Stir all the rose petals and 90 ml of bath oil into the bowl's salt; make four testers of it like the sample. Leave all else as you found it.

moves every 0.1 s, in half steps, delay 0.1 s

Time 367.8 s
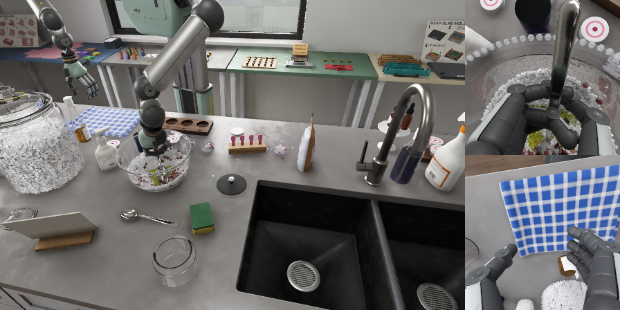C537 R323629549500600500597500474078t500450645i523546647m500546647r477547647e278526599 L421647456472589537591512540000t500524639i523525613m500521579r477528608e480538480

L501500503498500499500
hold
hold
hold
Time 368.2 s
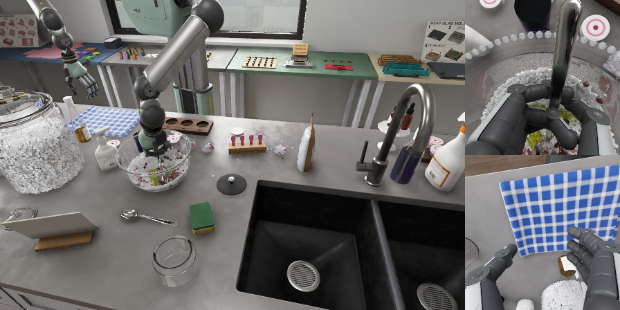C537 R323629549500600500597500474078t500450645i523546647m500546647r477547647e278526599 L421647456472589536591512540000t500524639i523526613m500521579r477528608e480538480

hold
hold
Lt500510502i500496508m500497513r500497508
Lt500513502i500491512m500497512r500492512
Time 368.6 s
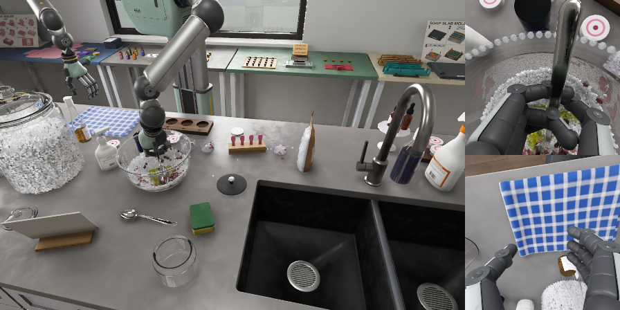C537 R323629549500600500597500474078t500450645i523546647m500546647r477547647e278526599 L421647456472589536591512540000t500525639i523525614m500521580r477527611e480538480

Li500489512m500497512r500491513
Li500488512m500497512r500489512
Li500487511m500496512r500488512
Lt500501500i500487510m500496511r500487511
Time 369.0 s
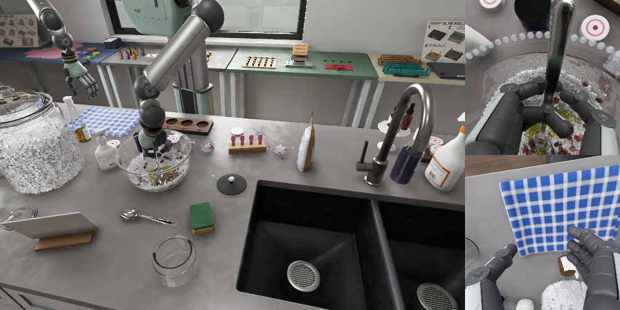C537 R323629549500600500597500474078t500450645i523546647m500546647r477547647e278526599 L422647456472589536591512540000t500536640i523511630m500519590r477514628e480538480

Li500486509m500497510r500486510
Li500485509m500499507r500485509
Li500484508m500502505r500485509
Li500487506m500504502r500486507
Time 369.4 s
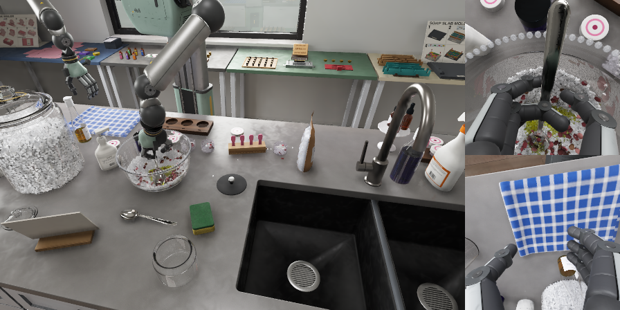C537 R324629549500600500597500474078t500450645i523546647m500546647r477547647e278526599 L422646456472589536591512540000t500536640i523494641m500519593r477497640e481537480

Li500490505m500505500r500489505
Li500493504m500505500r500492504
Lt500502501i500495504m500504503r500494504
Lt500508503i500495503m500501506r500495503
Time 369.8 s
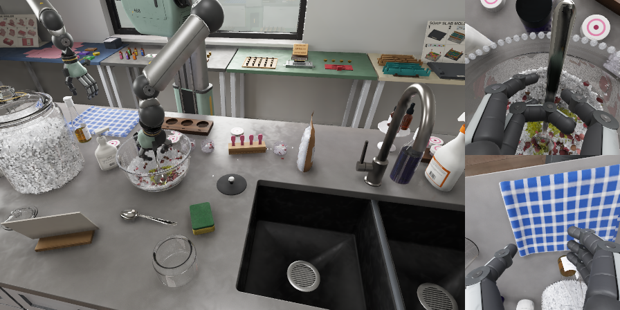C537 R323629549500600500597500474078t500450645i523546647m500546647r477547647e278526599 L421646456472589536591512540000t500538642i523483647m500525591r477485646e480538480

Li500495503m500497511r500495503
Li500496502m500495513r500495503
Lm500494512r500495503
Lm500494511
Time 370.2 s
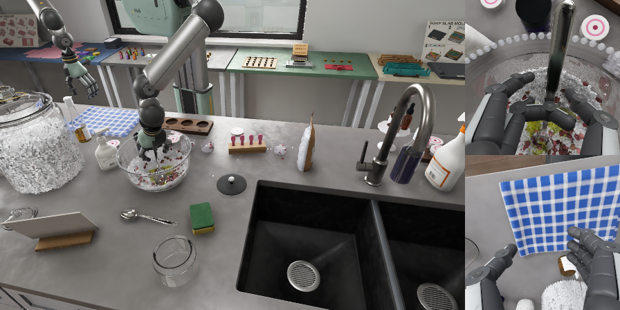C537 R324629550500600500597500474078t500450645i523546647m500546647r477547647e278526599 L422646456472589536591512540003t500545645i523479650m500524596r477479650e480537480

Lm500493510
Lm500493509
Lm500493508
hold
